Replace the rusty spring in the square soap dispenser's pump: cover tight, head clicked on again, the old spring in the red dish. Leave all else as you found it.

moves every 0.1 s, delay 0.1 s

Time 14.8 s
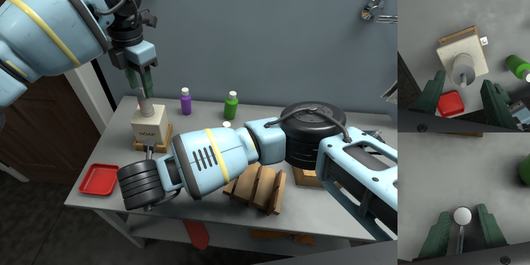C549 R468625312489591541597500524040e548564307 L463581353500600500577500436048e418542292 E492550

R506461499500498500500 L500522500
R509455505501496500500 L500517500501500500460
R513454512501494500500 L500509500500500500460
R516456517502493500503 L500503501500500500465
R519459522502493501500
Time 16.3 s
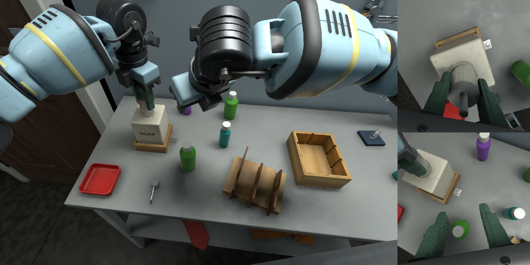C549 R494576339475587543586500551043e584537309 L463589353500600500576500435034e417546292 E492550

R500500501500500500500
hold
L500503500500496500500
L500503500500477500500
L500503500500456500500
L500502501500446500500
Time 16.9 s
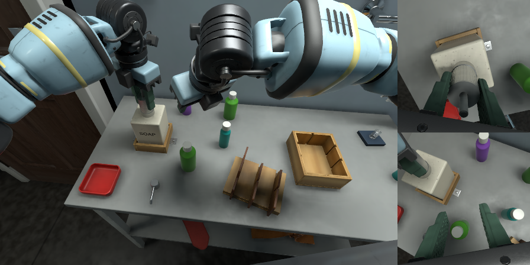C549 R494576339475587543586500551043e584537309 L463589353500600500589500454034e417547292 E492550

L500502501500444499500
L500502500500444499500
L500503500500445499500
L500503500500445499500
L500503500500444499500
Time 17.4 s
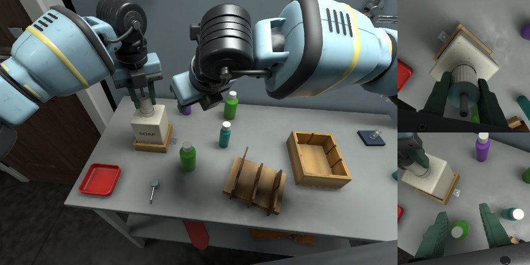C549 R494576339475587543586500551043e584537309 L463589353499600500585500552034e418548292 E492550

L500503501500444499500
L500503501500445499500
L500503500500445499500
L500503500500445499500
L500503501500445499500
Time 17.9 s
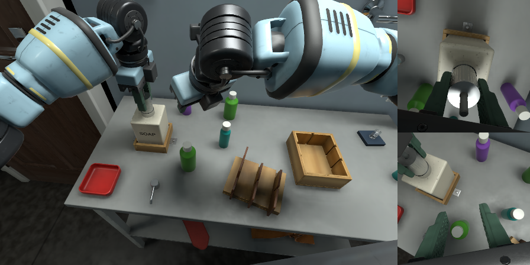C549 R494576339475587543586500551043e584537309 L463589353499600500499500600034e419550292 E492550

L500503501501448499510
L500503501501469500508
L500502500500495500500
R500500500 L500499500500523500500
L500499500500543500500
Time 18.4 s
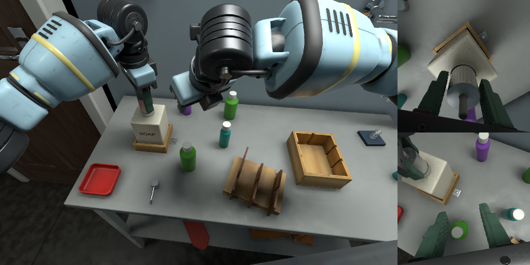C549 R494576339475587543586500551043e584537309 L463590353499600500458500591042e419551292 E492550

L500500500500552500500
L500500500500553500500
L500499500500554500500
L500500500500554500500
L500500500500554500500
